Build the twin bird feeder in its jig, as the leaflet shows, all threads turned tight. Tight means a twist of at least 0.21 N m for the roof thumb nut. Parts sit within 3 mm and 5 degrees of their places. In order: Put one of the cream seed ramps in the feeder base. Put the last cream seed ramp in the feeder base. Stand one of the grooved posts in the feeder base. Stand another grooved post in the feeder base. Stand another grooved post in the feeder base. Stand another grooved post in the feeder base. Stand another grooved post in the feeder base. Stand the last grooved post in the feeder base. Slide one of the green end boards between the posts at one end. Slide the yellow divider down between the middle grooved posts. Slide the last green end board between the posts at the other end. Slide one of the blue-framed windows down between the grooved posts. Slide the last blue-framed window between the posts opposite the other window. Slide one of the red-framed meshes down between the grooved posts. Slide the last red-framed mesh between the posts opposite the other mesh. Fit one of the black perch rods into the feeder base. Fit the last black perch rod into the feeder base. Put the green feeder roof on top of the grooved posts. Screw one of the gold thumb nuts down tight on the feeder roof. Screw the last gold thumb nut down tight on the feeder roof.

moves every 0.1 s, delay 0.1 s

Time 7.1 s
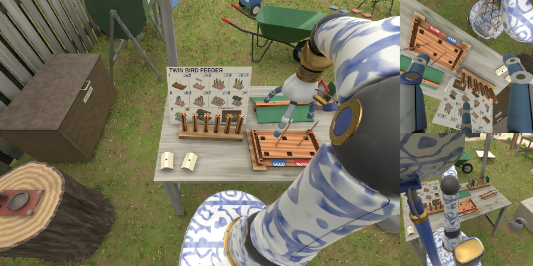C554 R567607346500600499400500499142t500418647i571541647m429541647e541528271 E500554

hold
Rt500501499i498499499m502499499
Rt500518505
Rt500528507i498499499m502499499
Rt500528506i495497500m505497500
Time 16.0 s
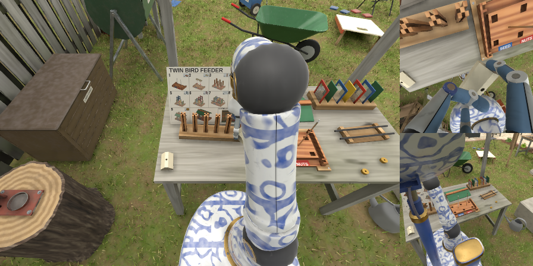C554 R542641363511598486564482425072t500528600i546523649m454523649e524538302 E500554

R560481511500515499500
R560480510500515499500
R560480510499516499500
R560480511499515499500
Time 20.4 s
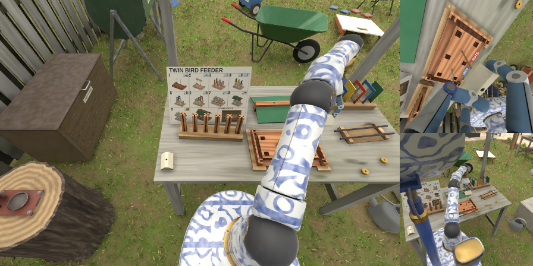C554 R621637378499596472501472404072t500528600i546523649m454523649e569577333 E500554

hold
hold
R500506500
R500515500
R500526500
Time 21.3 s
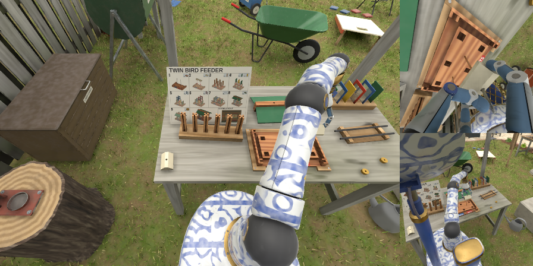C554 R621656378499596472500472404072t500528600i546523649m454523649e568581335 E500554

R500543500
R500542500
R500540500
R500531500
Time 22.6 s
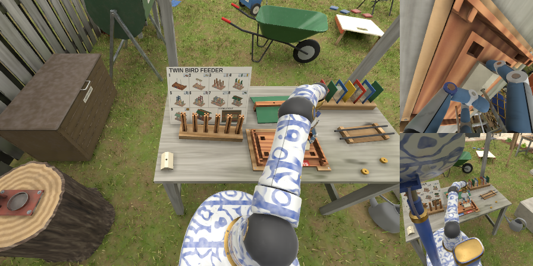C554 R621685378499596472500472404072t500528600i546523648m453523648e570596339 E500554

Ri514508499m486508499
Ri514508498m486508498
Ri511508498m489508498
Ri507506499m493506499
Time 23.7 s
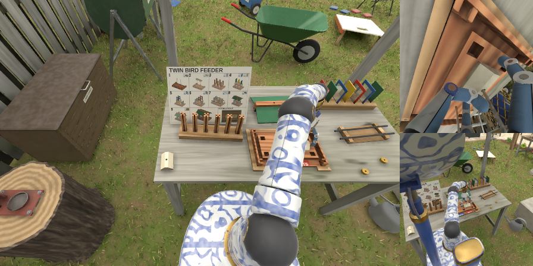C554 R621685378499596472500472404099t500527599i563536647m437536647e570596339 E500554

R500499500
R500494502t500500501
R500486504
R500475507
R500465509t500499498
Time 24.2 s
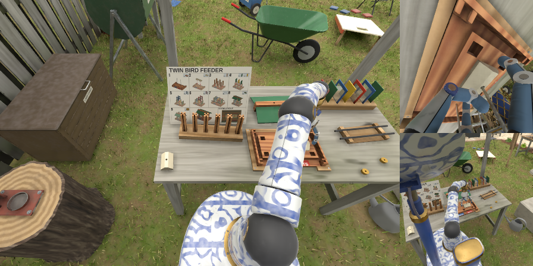C554 R621682379499596472500472404099t500527599i563536647m437536647e570595339 E500554

R500457507
R500451504t500499498
R500445502t500500499
R500440501t500500499
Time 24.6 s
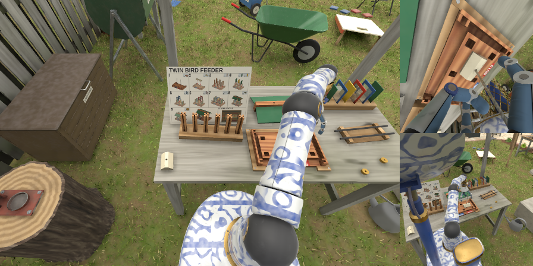C554 R621664382500596472500472404099t500526597i563536647m437536647e570589337 E500554

R498438499
R494439498499498501500
R482444496500495501500t500500501
R469453494501492501500
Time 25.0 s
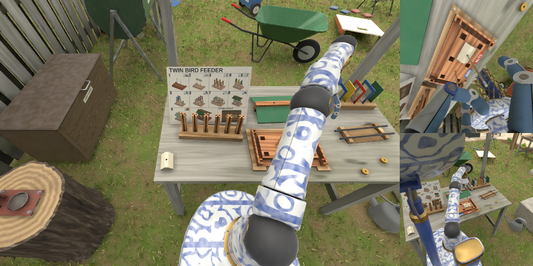C554 R620637382500596472502472404099t500526596i563536647m437536647e572582334 E500554

R453471491502488500500t500501502
R443492489502484500500
R439507488502483501500t500501502
R440515488501484501500t500500501
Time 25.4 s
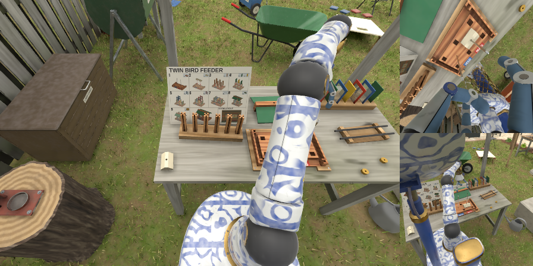C554 R601624378504597476519476405099t500527598i563536647m437536647e552559327 E500554

R442519488501484500500t500499498
R441520489501484500500t500499498
R441520489501484500500t500499498
R441519489501484500500
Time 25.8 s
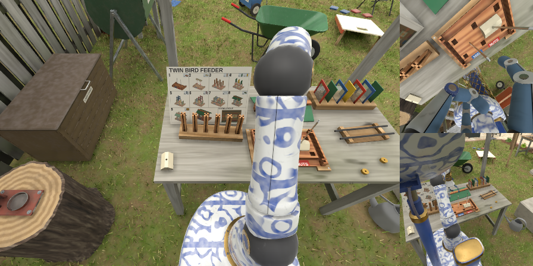C554 R574632373510598480543478412099t500527597i563536647m437536647e534546316 E500554

R441519488501484500500t500500499
R441519488501484500500
R442519489500485500500t500500501
R441519489500485499500t500500501
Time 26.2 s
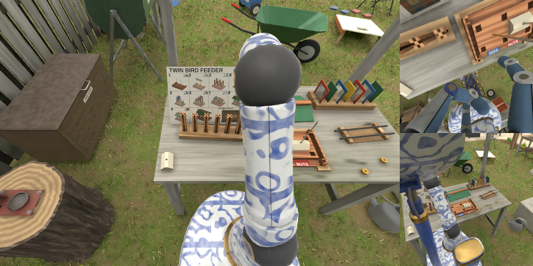C554 R548641368515598485563479425099t500526596i563536647m437536647e524541307 E500554

R441520489500484499500
R441520489500484499500t500501501
R442519489499484499500
R441519489499484499500t500501502
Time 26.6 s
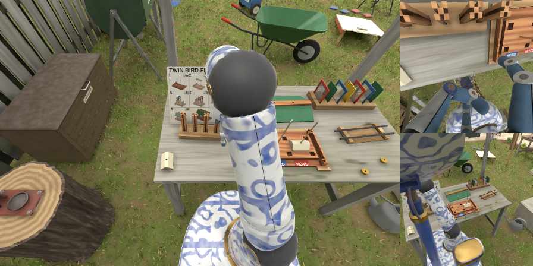C554 R522649363520597489579477443099t500527597i563536647m437536647e514542303 E500554

R441520489500484499500t500500501
R442520489500484498500t500499499e475513500
R442519489499484498500t500499498
R441519489498484498500t500499498
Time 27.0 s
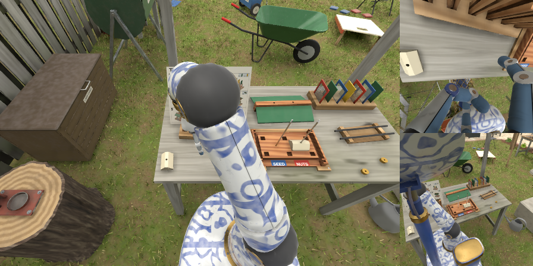C554 R496658358526596494590474465099t500527599i563536647m437536647e502547302 E500554

R441520489498484498500
R442520489499485498500
R445519489499485498500
R449518490498486498500
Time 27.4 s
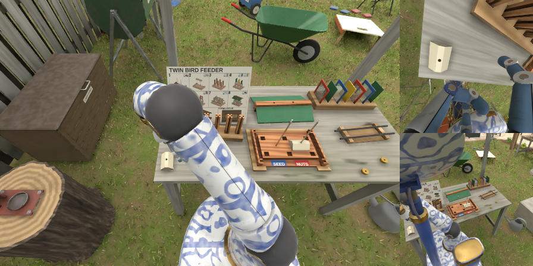C554 R470667353531595499594469488099t500526597i563536647m437536647e488557302 E500554

R459522492499489498500t500500501
R472525495499493499500t500501501
R485522497500496500500t500501501
R495516500t500501502
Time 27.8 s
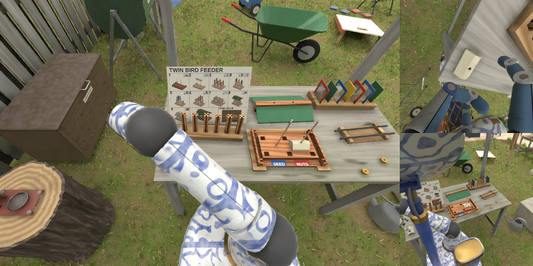C554 R452677350535594501594465505099t500526597i563536647m437536647e477570302 E500554

R500508500
hold
Rt500499498
hold
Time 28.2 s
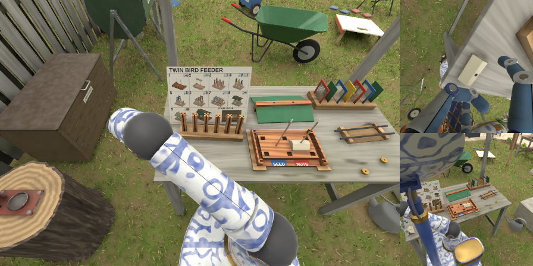C554 R450681349534594503594466506099t500527599i563536647m437536647e475572303 E500554

Rt500499498
Rt500499499
Rt500500499
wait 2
R503506500t500500501
R505513499499499500500
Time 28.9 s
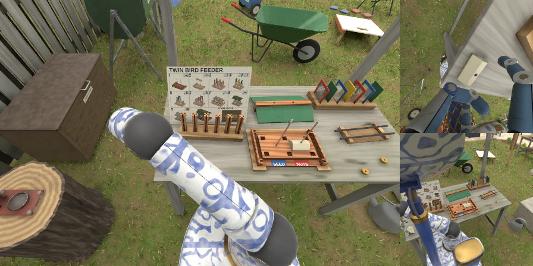C554 R450681349534594503594466506099t500527596i563536647m437536647e475572303 E500554

R504519499t500501502
R502523500
R501521500t500501502
R500516500t500500501
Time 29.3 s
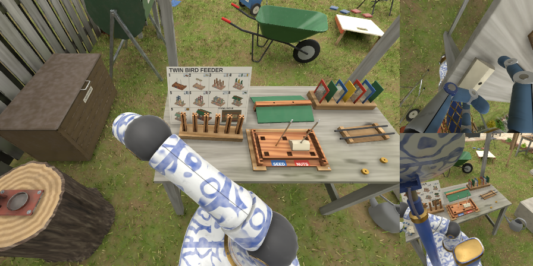C554 R452690349534594502594466507099t500527598i563536647m437536647e474577304 E500554

R500509500t500499498
Rt500499498
Rt500499498
hold
Ri495497500m505497500
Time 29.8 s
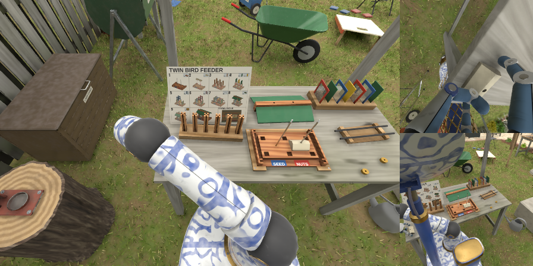C554 R452694349534594502594466507099t500526597i563536647m437536647e472580305 E500554

Ri486492503m514492503
Ri486492502m514492502
Rt500500501i486492502m514492502
Rt500501501i486492500m514492500
Ri486492500m514492500
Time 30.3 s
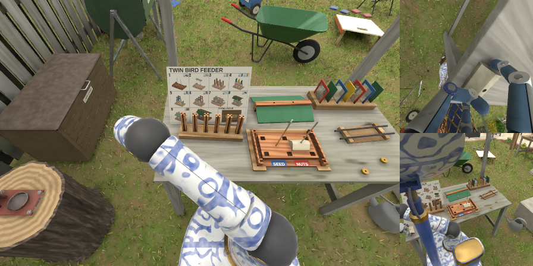C554 R452694349534594502594466507077t500526597i549528649m451528649e472580305 E500554

Rt500501501i486493499m514493499
Rt500501502i485495499m515495499
Ri485497499m515497499
Rt500500502m515498499
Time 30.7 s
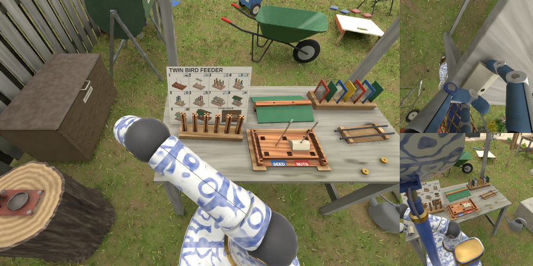C554 R452694349534594502594466507072t500528599i546523649m453523649e472579305 E500554

Rt500500502
Rt500500502
hold
R500499500
R500493500
R501485500
R505474501500502500500
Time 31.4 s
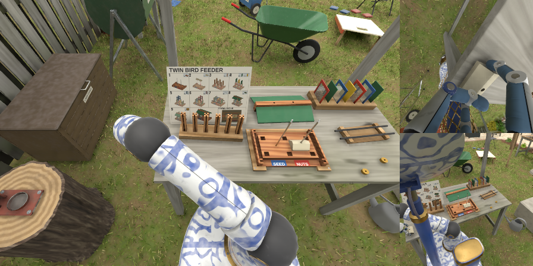C554 R452691349534594502594466507072t500528602i546523649m454523649e473579305 E500554

R512466502501504500500
R525468505501508502500
R538474508501512503500
R550476511501516503500
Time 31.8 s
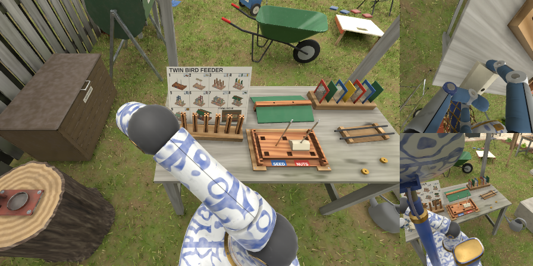C554 R460678351532595501595468498072t500528602i546523649m454523649e478568303 E500554

R557476512501519503500
R560476512501520503500e536473507
R561476512501520502500
R561476512500520502500
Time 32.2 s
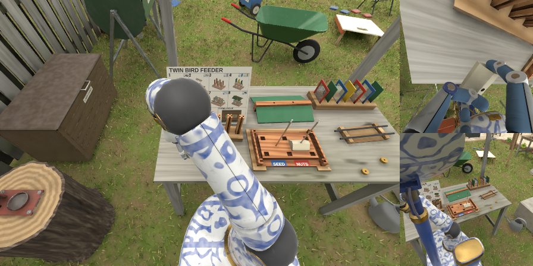C554 R485668356526596494592474470072t500528602i546523649m454523649e493554305 E500554

R561476512500520502500
R561476512499520501500
R561476512499520501500
R560477513499520501500
